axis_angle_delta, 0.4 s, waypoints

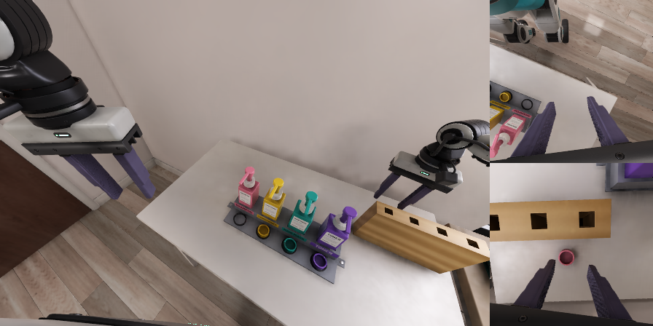R 492 -439 120, -1 1 -100, 57 82 0, 56. L 320 250 318, 0 0 -100, -13 99 0, 56. Base. Camera 151 8 587, 71 7 -70, 10 -100 0

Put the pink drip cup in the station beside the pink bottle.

right position: 0.0 -1.3 -10.3; rotation: -0.61 -0.37 0.70 1.1
left position: 0.0 0.0 0.0
